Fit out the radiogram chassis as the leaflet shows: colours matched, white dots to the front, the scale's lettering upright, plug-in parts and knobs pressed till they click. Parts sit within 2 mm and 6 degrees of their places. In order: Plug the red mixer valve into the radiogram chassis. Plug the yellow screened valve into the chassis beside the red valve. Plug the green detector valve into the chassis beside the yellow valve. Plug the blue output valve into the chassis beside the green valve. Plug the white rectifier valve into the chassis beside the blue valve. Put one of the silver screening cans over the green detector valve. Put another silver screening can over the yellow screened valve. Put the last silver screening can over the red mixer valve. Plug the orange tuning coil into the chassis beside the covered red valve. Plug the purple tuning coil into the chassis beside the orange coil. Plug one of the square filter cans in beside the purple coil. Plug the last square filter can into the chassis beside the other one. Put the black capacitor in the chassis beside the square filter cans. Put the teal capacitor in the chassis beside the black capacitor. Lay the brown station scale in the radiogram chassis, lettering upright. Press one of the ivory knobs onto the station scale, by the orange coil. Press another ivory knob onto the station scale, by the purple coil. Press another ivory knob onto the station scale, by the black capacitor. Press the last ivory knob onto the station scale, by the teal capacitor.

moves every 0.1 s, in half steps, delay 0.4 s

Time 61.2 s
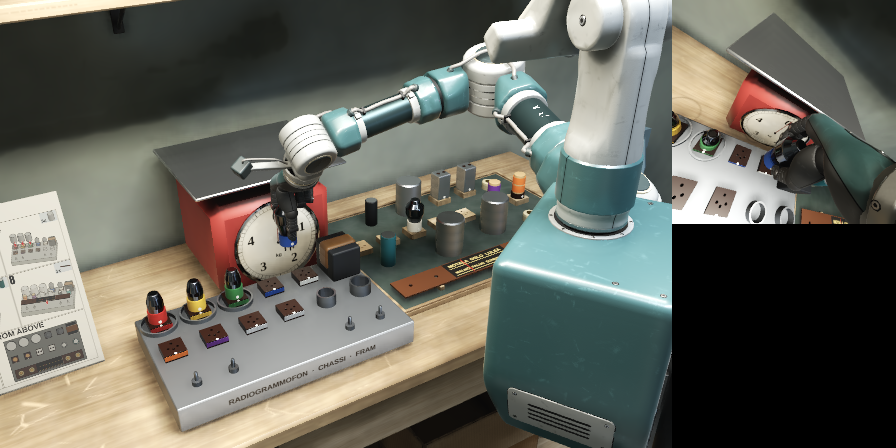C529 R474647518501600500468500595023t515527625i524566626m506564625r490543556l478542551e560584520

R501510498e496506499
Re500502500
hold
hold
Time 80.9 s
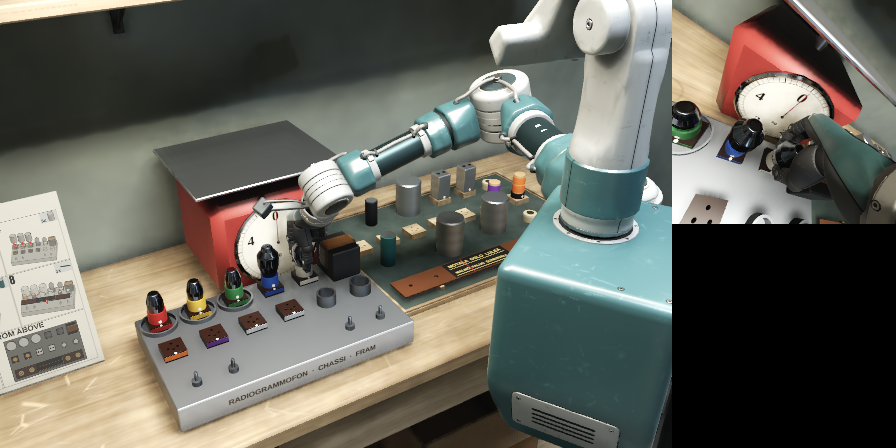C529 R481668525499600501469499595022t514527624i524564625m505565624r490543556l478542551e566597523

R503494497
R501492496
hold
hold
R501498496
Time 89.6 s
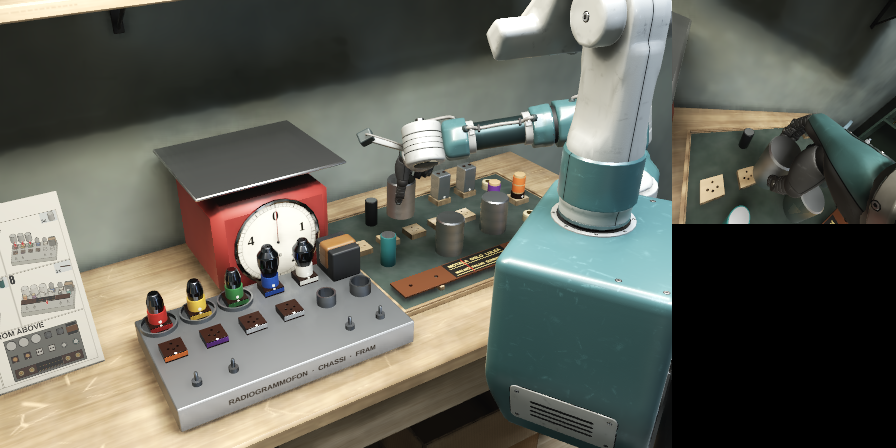C529 R530652565485595528522476595053t515512625i524581625m506580625r490541557l479540552e614601519

R421464421
R412466429
R408466438
R404466445
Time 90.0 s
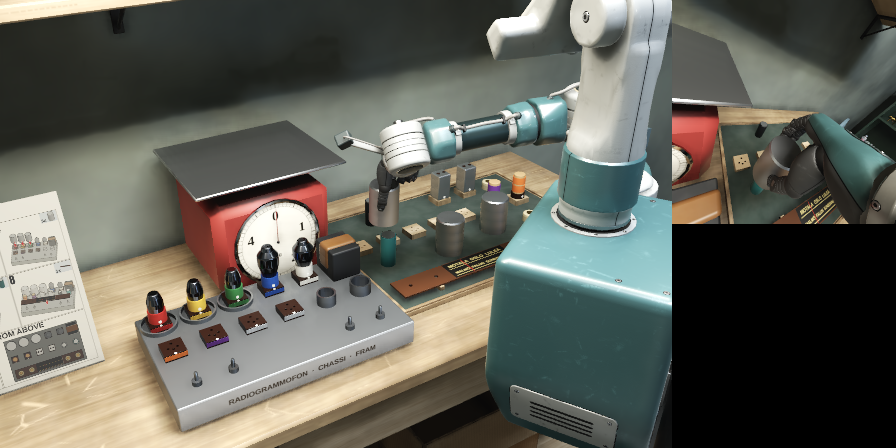C529 R519645546485595528522476594053t515512624i524581625m506580625r490542556l478541551e604600522

R402466449e385436486
R402468449e392414477
R404462451e397414466
R402468449e400428456
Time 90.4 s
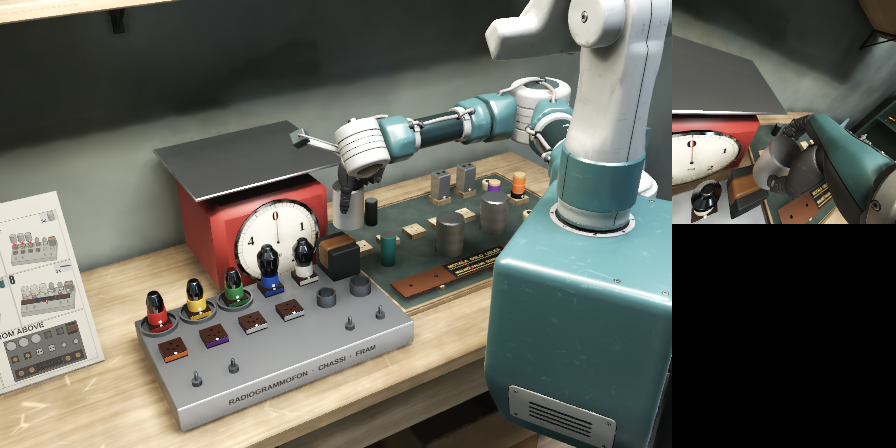C529 R501638533485595527522476595053t515512624i524581625m506580625r490542556l478541551e582599525

R401466453e402426444
R402468451e404436437
R404474451e409454434
R407498454e411488439
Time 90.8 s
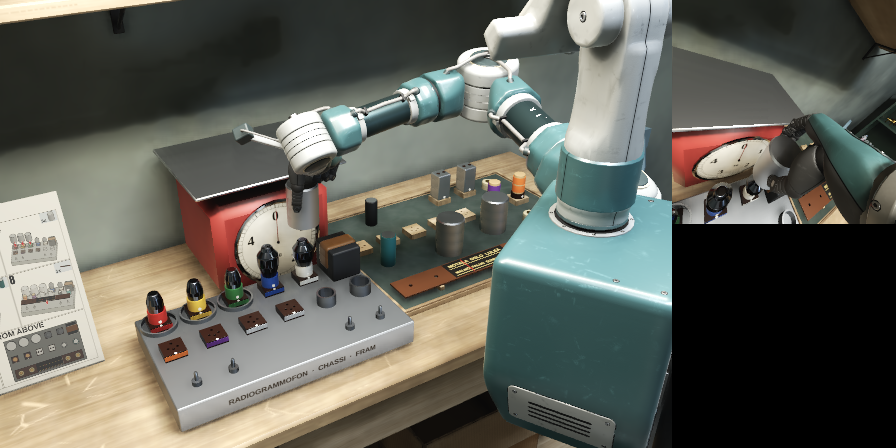C529 R481631523485595527522476594053t515512624i524581625m506580625r490542556l478541551e559586520

R418530460e419522449
R446572472e441542468
R475598485
R498610493
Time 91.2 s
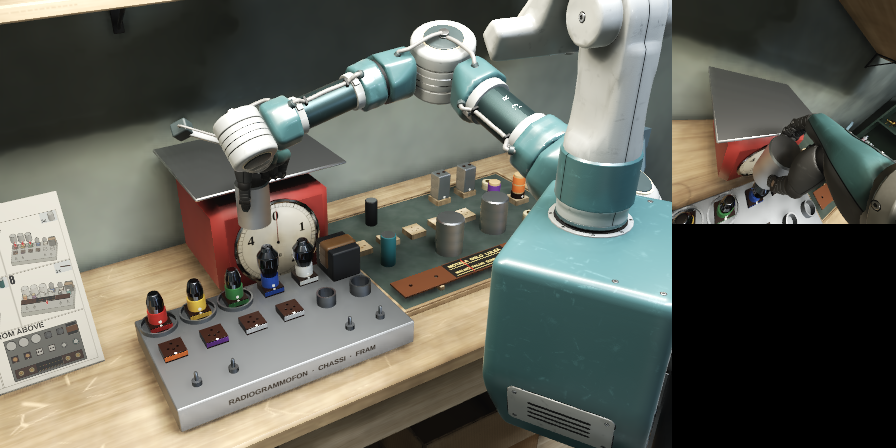C529 R460626513485595527522476595053t515512624i524581625m506580625r490542556l478541551e540573508

R504608495
R504588495e484550497
R501564496e487530494
R501532496e491518495
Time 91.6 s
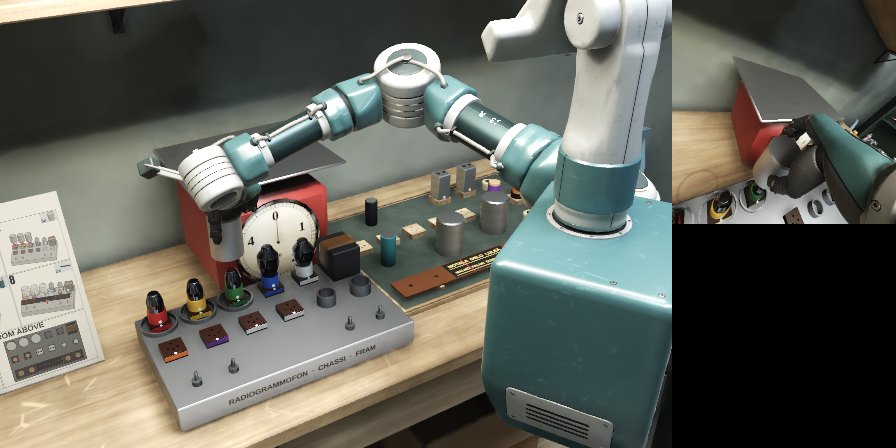C529 R450641509486595527522476595053t515512624i524581625m506580625r490542556l478541551e527579501

hold
Rt502514499r500501499l500501500
hold
hold
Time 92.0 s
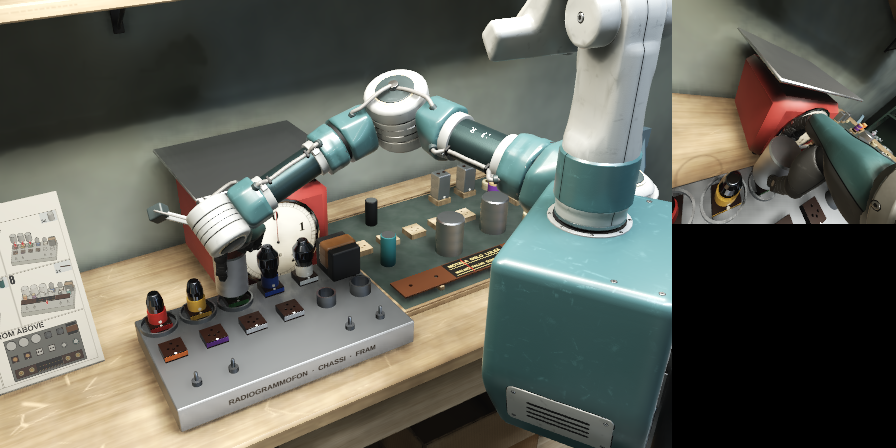C529 R450658509485595527523476594053t515512624i524581625m506580625r490542556l478541551e524589500

hold
hold
hold
hold
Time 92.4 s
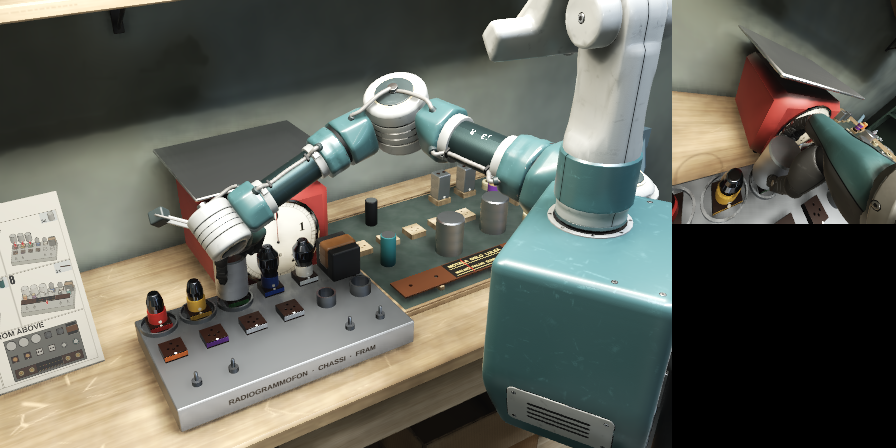C529 R450658509485595527523476594053t516512624i524581625m506580625r490543556l478542551e524590500

R504504493499500498500
R507510490
R505516489
R504516493
R501512496498500499500
R501512496
Rt499512498i498492499
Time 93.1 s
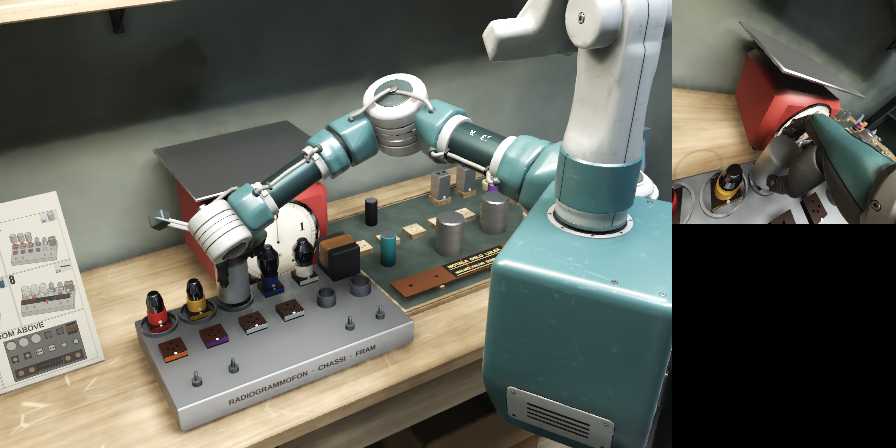C529 R451660508486595527522477595053t516512624i524581625m506580625r490543556l478542551e524591500

hold
R501506496
R501490498
R501472496
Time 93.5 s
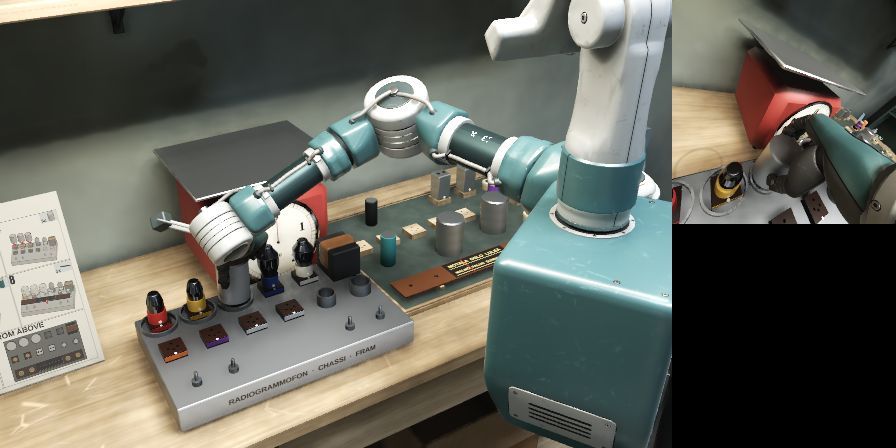C529 R451661508486595526523477595053t517513624i524582626m506581625r490543556l478542551e524592500

R503476497
R501488496
hold
Rt500514499i500494500
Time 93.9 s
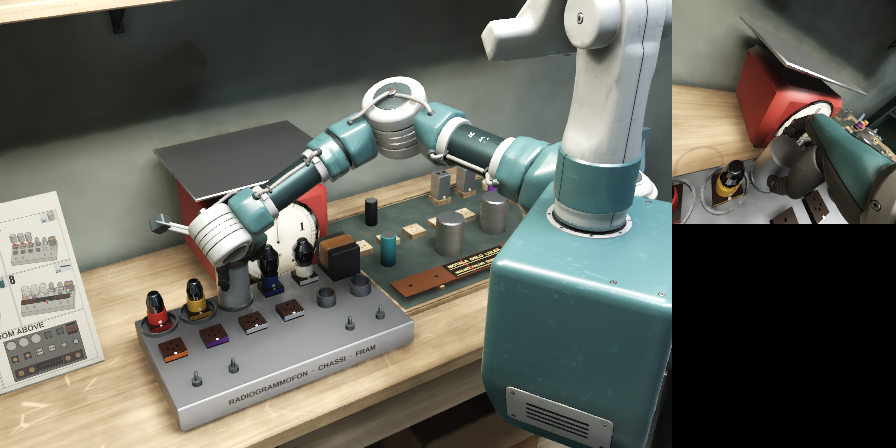C529 R451661507486596526522477595053t515512624i523580625m506580625r490543556l478542551e523592500

hold
hold
hold
hold
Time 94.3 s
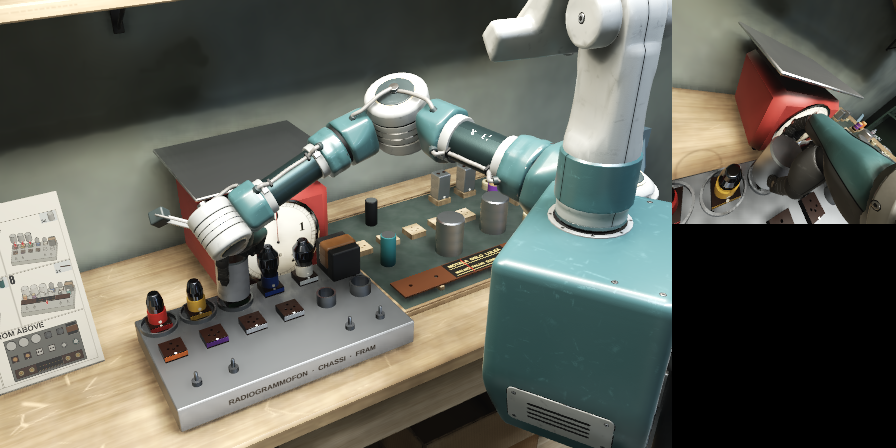C529 R451658507486596526522477595053t515512624i523580625m506580625r490543556l478542551e524590501

hold
R501508498
R501516498
R501520498
R501516498
hold
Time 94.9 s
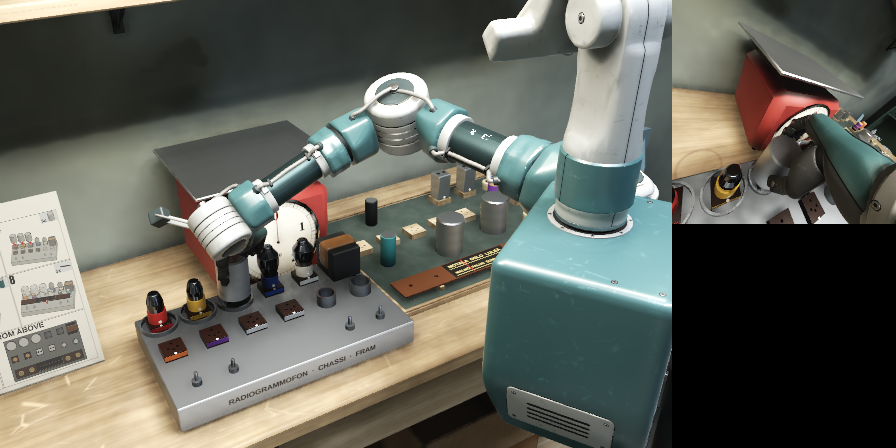C529 R451658507486596526522477595053t515512624i524580626m506580625r490543556l478542551e524590501

hold
hold
R501504496
R501508498t500511500i499496500m500495499
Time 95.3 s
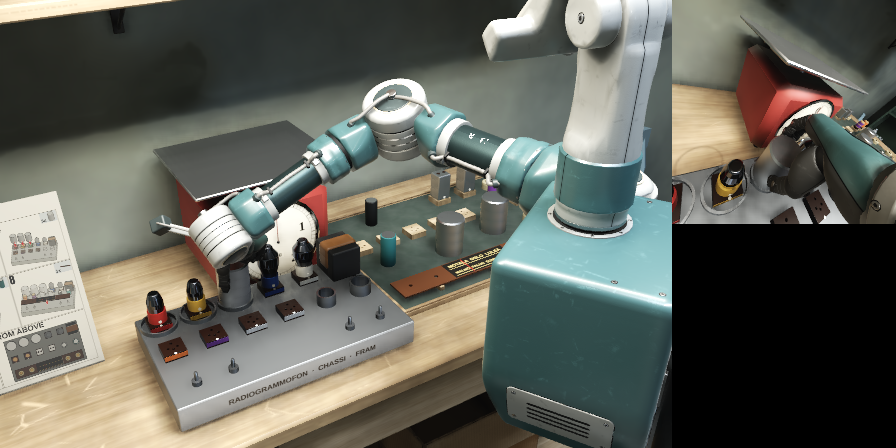C529 R451662508486596526522477595053t515512624i524580626m506580625r490543556l478542551e523593501

Rt500504500i500498500m500498500
Rt500499500i500501500m500501500
Rt500499500i500501500m500501500
Rt500498500i500502500m500502500
Rt500498500i500502500m500502500
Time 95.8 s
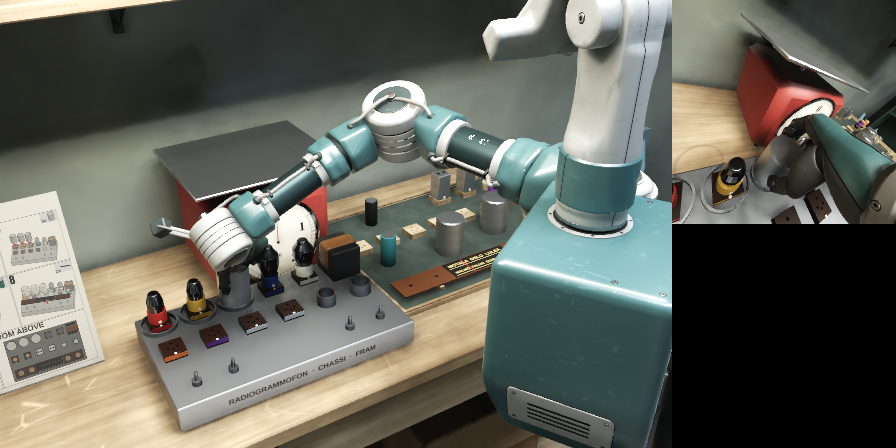C529 R451663508486596526522477595054t515512624i524581626m506580625r490543556l478542551e523593500

R501500496t500496500i500504500m500504500
Ri500503500m500503500
R501494496t500499500r500498504l501498503
R501466498m500501500r500499503l500499503e502474499
R506436500t500498500i500503500m500504500r500498507l500499504
R529422500500496500500t500496500i500505500m500505500r500499504l500499502
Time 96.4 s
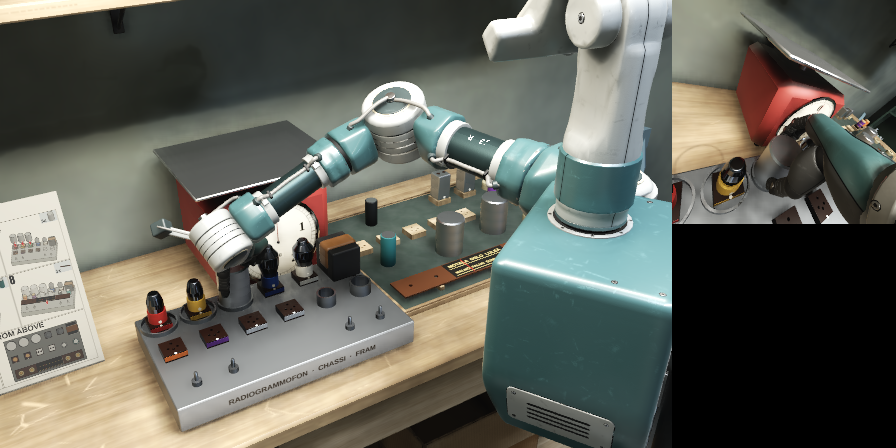C529 R451664508486596526522477595062t515507624i524585626m506584625r490543556l478542551e523594500

R557434504499492498500t500497500l501498504
R585462523497490495500r500500502
R600490537495488494500r500500502l501499504e593478558
R608508546494482492500r500500502l500500502
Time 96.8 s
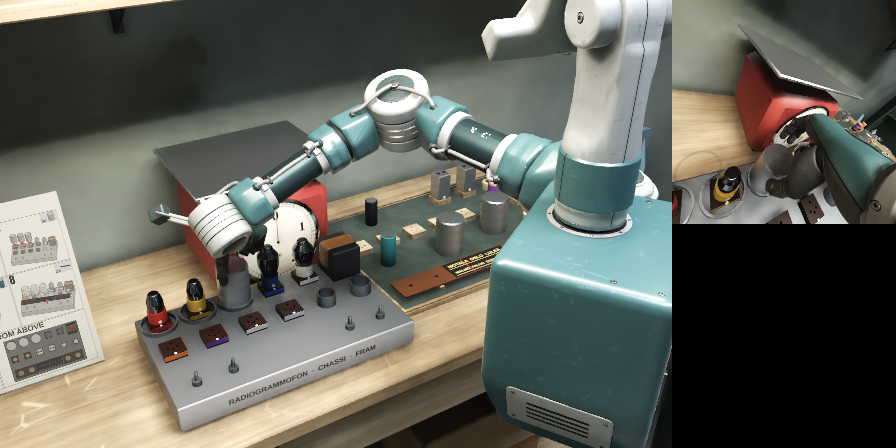C529 R452656508486596526522477595066t515506624i524587626m506587625r490541561l478541555e524589501

R605508547492476491500r500500502
R604508549492474491500
R604508551492476491500e640508541
R604508551494480492500
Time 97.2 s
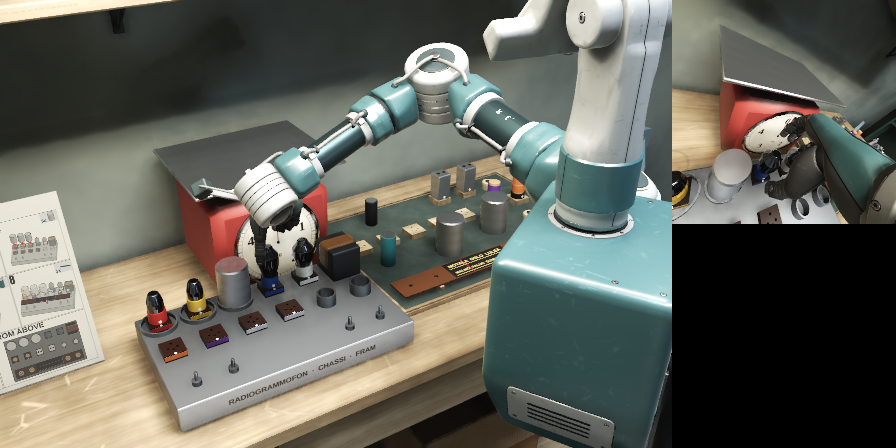C529 R469649513487596523514479597072t515504624i524590626m506590625r490540564l479539559e539582511

R602508550494480492500e648538520
R601508552496480493500
R603508555495480494500
R601506554495480494500e655556476
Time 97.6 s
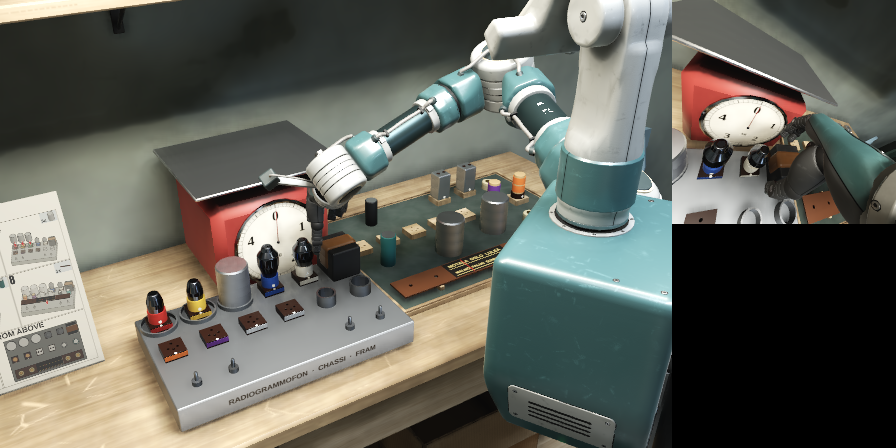C529 R491652524489598515495484599072t515504624i524590626m506590625r490540565l478539559e566582521

R601508554494480492500
R600506556495476490500
R600506558494476492500
R601508561494480492500
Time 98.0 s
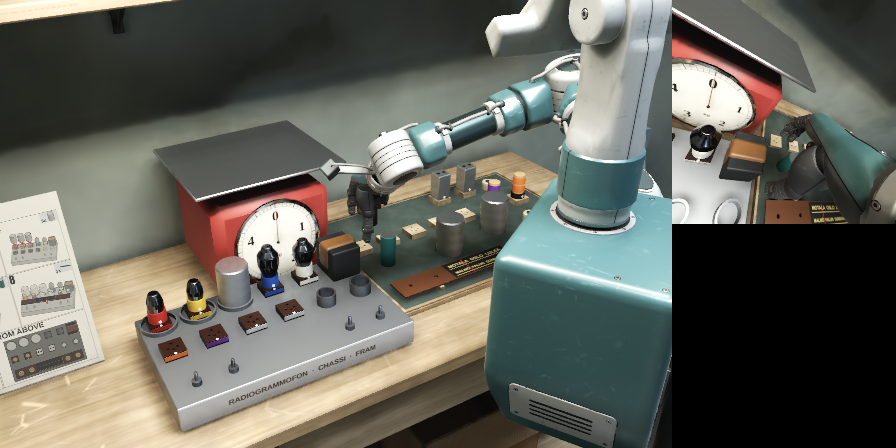C529 R512654535491599510481488597072t515504624i524590626m506590625r490540566l478539559e597590523

R599508562495484494500
R594508565497486495500
R587510567497484495500
R566516552497488495500e529518473
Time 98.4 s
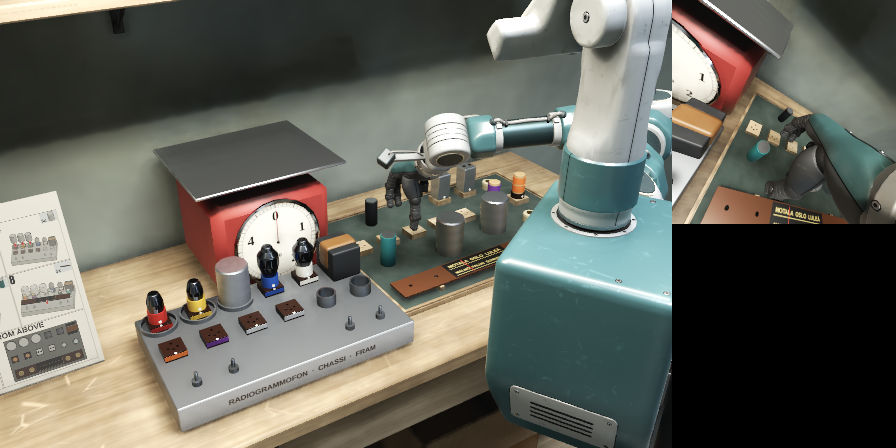C529 R532655547496600504465495593072t515504624i524590626m506590625r490540566l478539559e624602514

R541520533499492496500e515512485
R518514511
hold
R501500498500500500500
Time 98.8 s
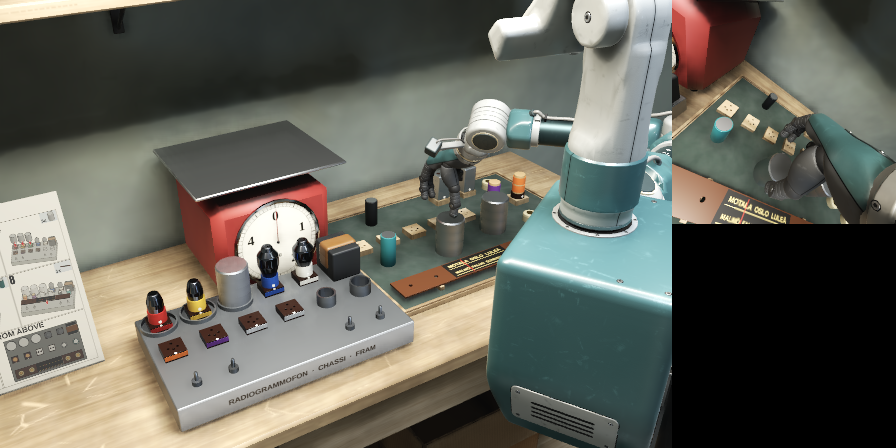C529 R551658561499600500455499589072t515504624i524590626m506590625r490540566l478539559e638609504

R499500498
hold
hold
hold
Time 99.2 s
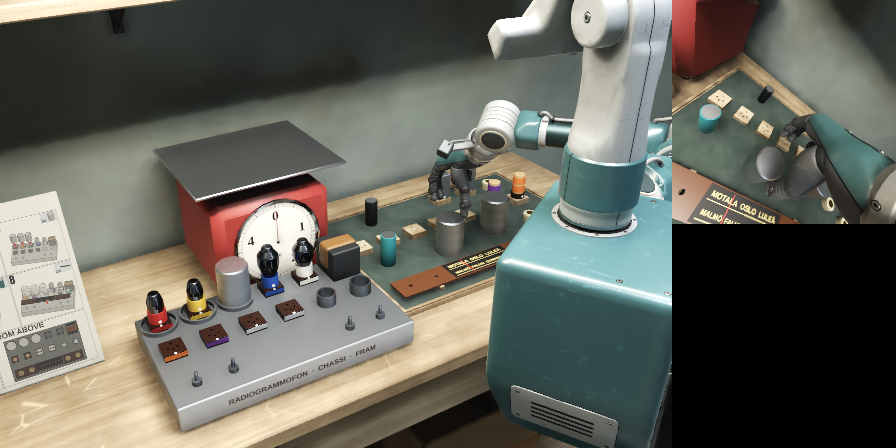C529 R555660563500600500453500588072t515504624i524590626m506590625r490540566l478539559e640610502

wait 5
R503516497
R506532495
R506540495
R504534495500498500500t500503500i500498500m500497500
R501528496t500505500i500496500m500495500
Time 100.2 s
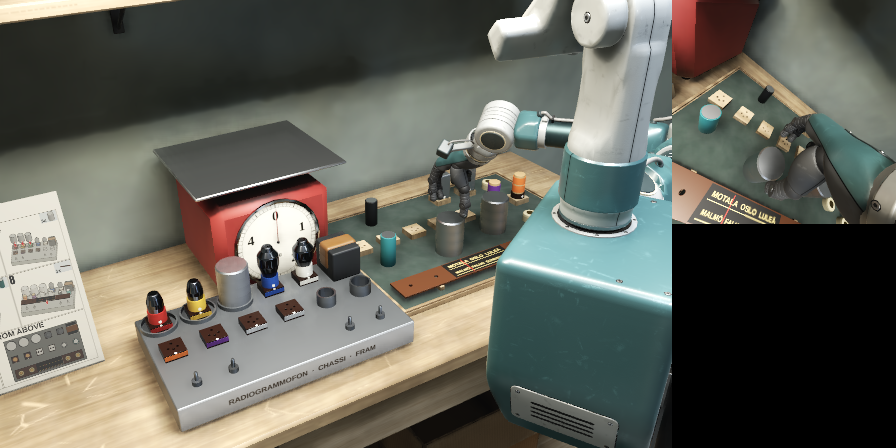C529 R555660563500600500452500588072t515504624i524590626m506590625r490540566l478539559e640610502

R499520496m500495500
R499512498t500504500i500496500m500495500
Rt500504500i500496500m500495500
R501498498t500504500i500496500m500495500
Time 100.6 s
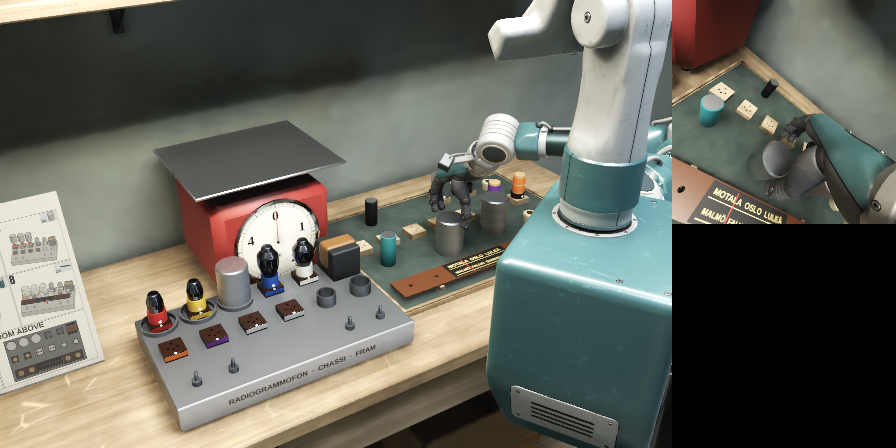C529 R555667563500600500452500588071t515504624i524590626m506590625r490540566l478539559e640610502

Rt500504500i500496500m500495500
Rt500504500i500495500m500495500
Rt500499500i500495500m500500499
Ri500495500
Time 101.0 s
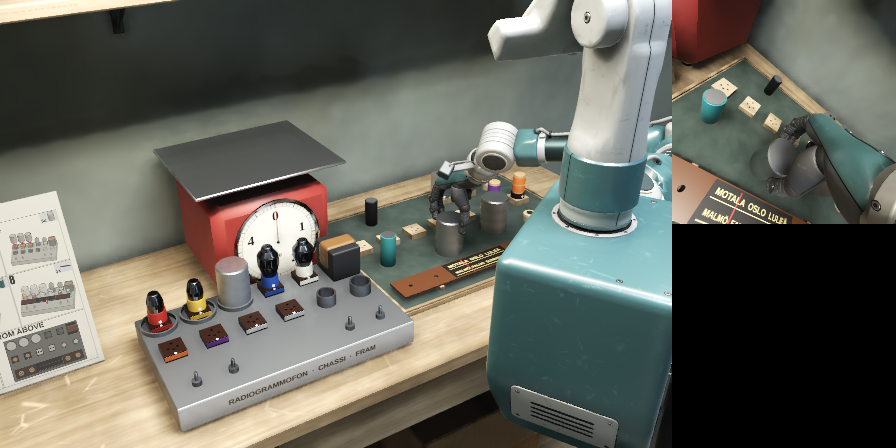C529 R555670563500600500452500588060t515509624i524585626m506583625r490540566l478539559e640609502

Rt500501500i500499500m500499500
Rt500507500i500498500m500496500
Rt501513499i499497499m500494499r500500497l501501498
R501496498t501515499i499494499m500493499
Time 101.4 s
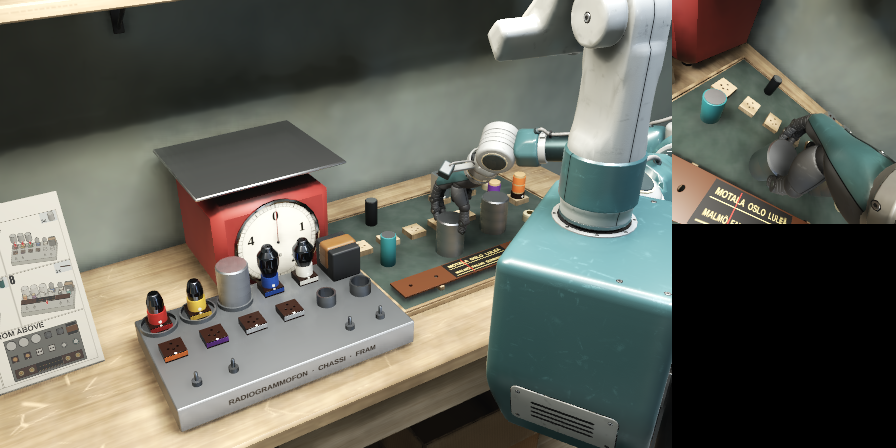C529 R555670563500600500452500588054t515511625i524580626m506580626r490540566l478539559e640609502

R501478498r500500497l501501497
R498458491i500493499m500492498r500500497e506508493
R491450460m500492498l500500498e510512488
R482454426t500514498r500500497l500500498e513512485
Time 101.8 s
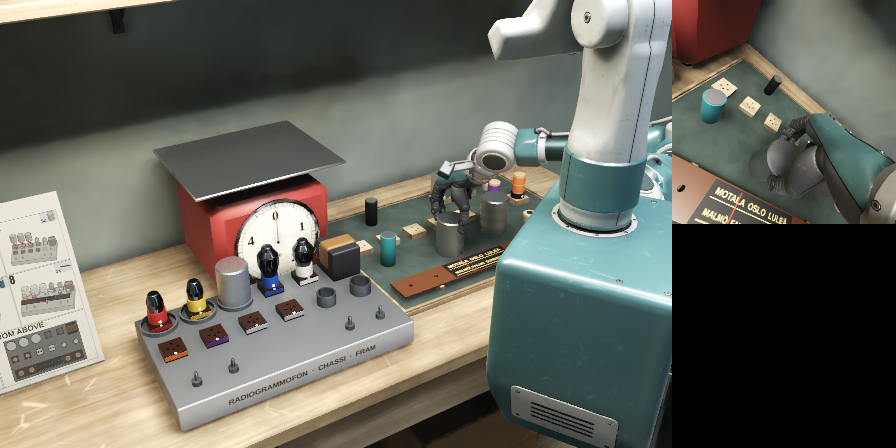C529 R555670563500600500452500588052t515512625i524579625m506579625r490540564l479539558e640609502

R475464401e512506487
R469474393m500493499r500501497l500501498e506504493
R460480395e491498508
R447480401r499501498l500501498
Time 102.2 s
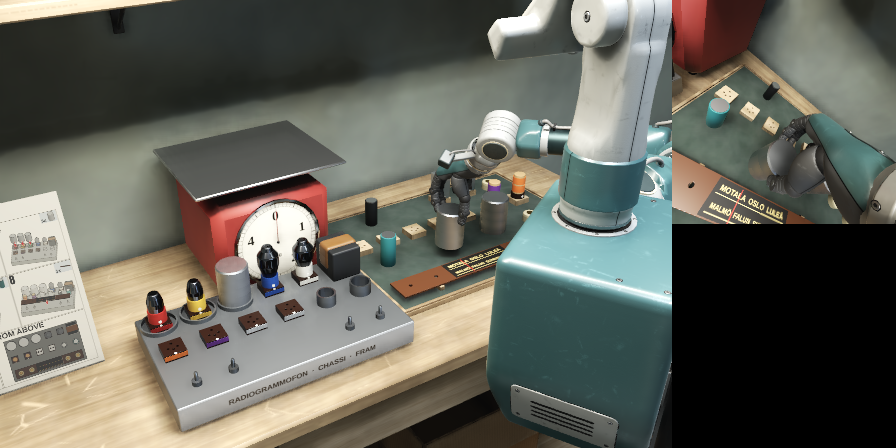C529 R554663559500600500452500588051t515512625i524578625m506579625r490540561l479540555e641611501

R432480412
R419480420
R410480430498500501500t501514499r500501499l500501498
R406480437
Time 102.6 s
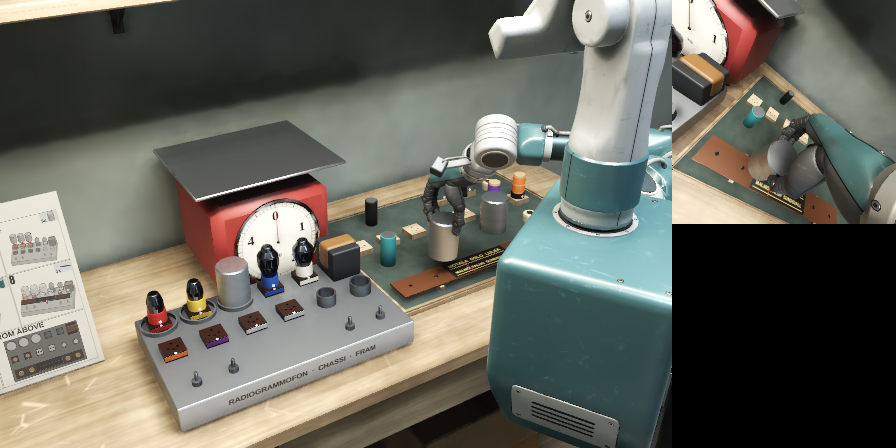C529 R547658538500600501452500588051t515512624i524578625m506579625r490541558l479541553e642611500

R404482443
R402482444e373440549
R402482444e369442537
R403478447e369448522
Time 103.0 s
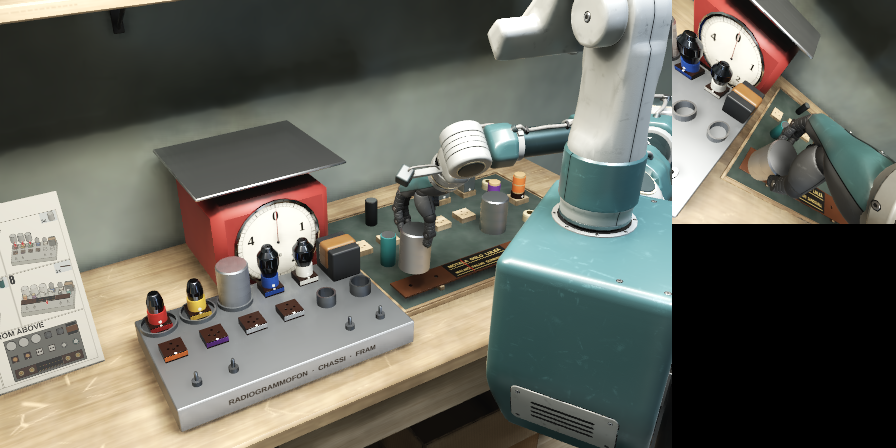C529 R531654523500600500452500588051t515512624i524578625m506579625r490542557l478542551e628604511

R404482445e370456510
R404480445500500500500
R404478445
R404480445
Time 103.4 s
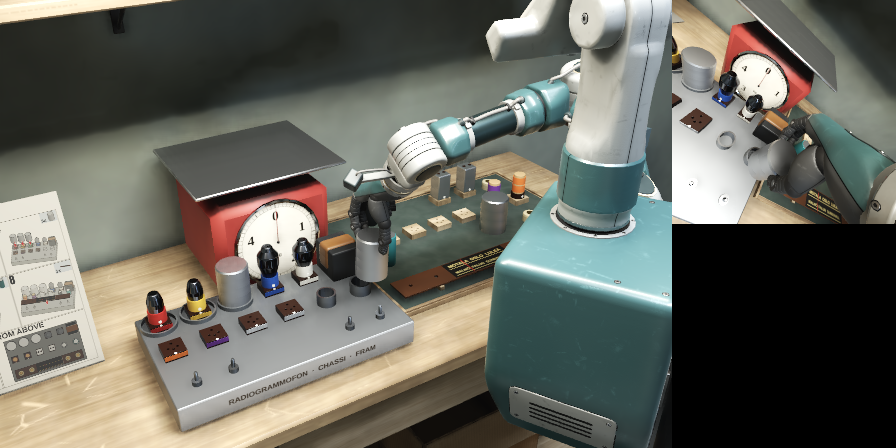C529 R510650512500600500452500588051t515512625i524578625m506579625r490542556l478542551e602592522

R404482445e385474473
R404480445
R403478447
R402480451
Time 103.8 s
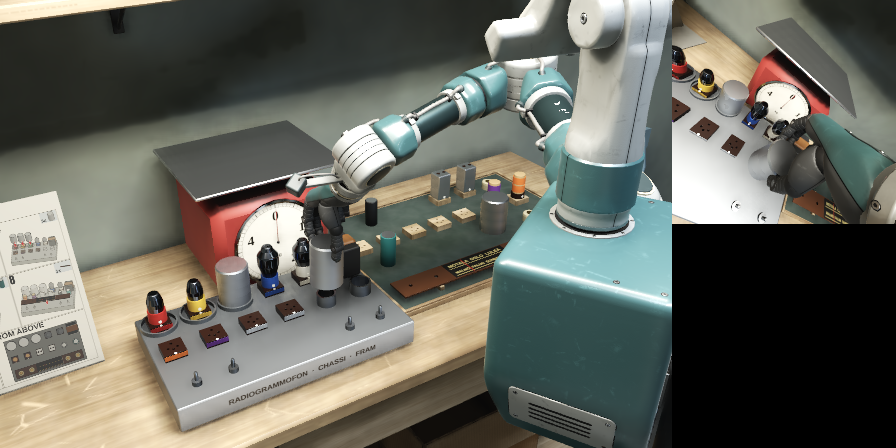C529 R490646501501600500452500588051t515512625i524578625m506579625r490542556l478542551e575583523

R398480462
R393478480501500502500e418492451
R398478508
R402480536
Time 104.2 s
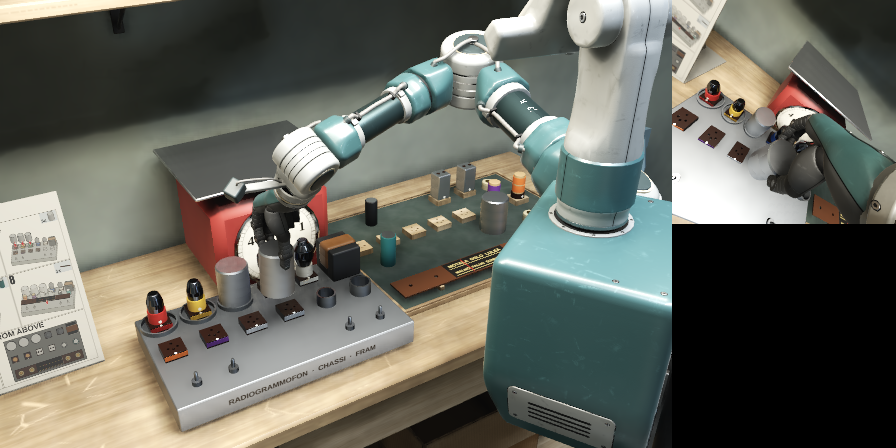C529 R470642491501600500452501588051t515512625i524578625m506579625r490542556l478542551e552579516

R413494556
R426514562502500501500
R454552545e469536485
R479584521e481544494
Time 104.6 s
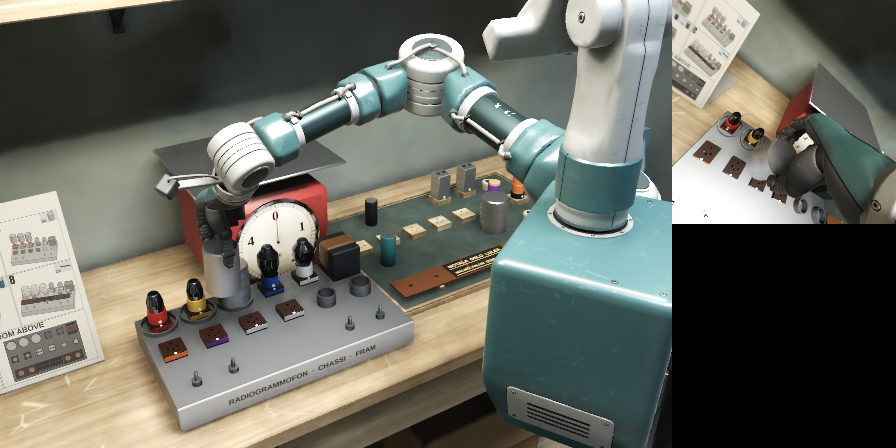C529 R449638489501600500452501588051t515512625i524578625m506579625r490542556l478542551e535577507

R497584503501500502500e486540498
R502564499
R502532499
hold
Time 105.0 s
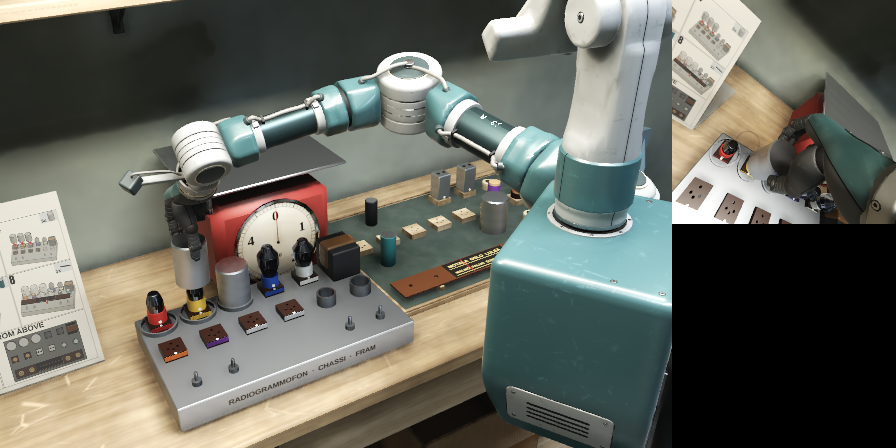C529 R436644499501600499452501588051t515512625i524578625m506579625r490542556l478542551e527583502

Rt502514498r500501499
hold
hold
hold
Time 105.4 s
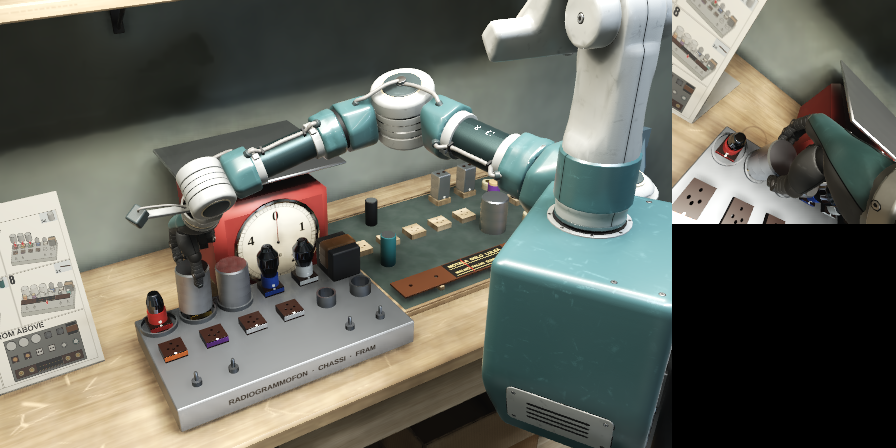C529 R435656500500600500453500588051t515512625i524578625m506579625r490542556l478542551e526589502

hold
R502500499
hold
hold
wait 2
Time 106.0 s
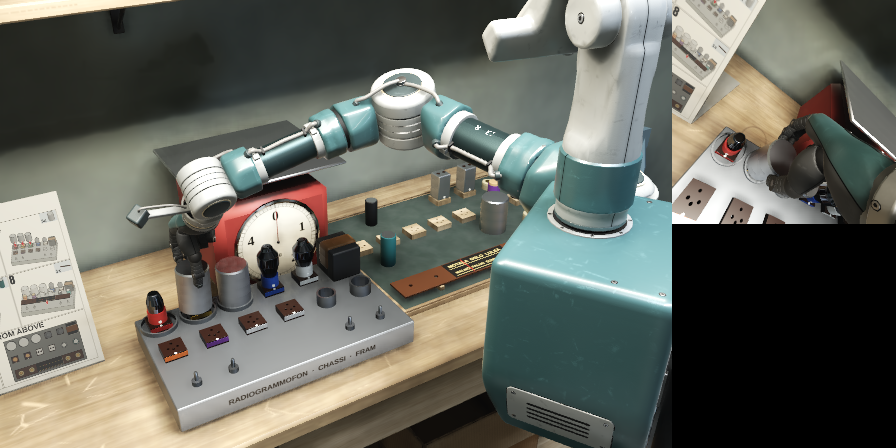C529 R435656500500600500453500588051t516512624i524578625m506579625r490543556l478542550e526589502

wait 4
R501506496t500514499i499494500m500492498
R502512499
R502518499
R501514498
R501508496
R501502496
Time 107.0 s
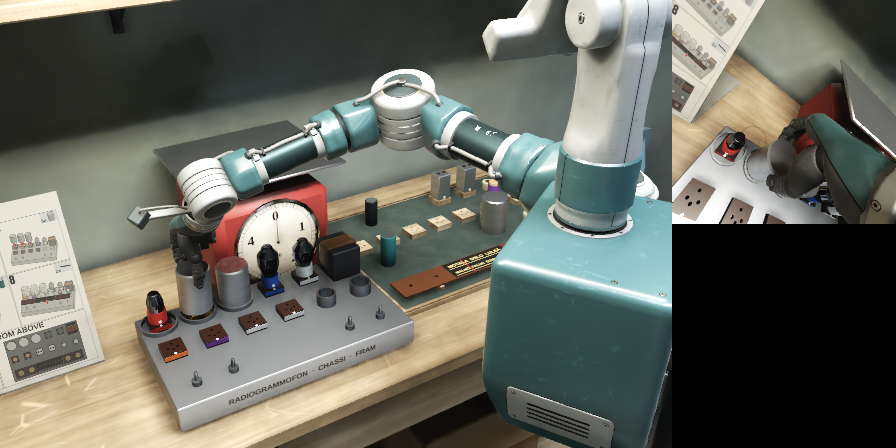C529 R436657500500600500453500588051t516512624i524578625m507579625r490543556l478542550e526589502

hold
hold
R501502496
R501506496t499511499i499495500m500494499
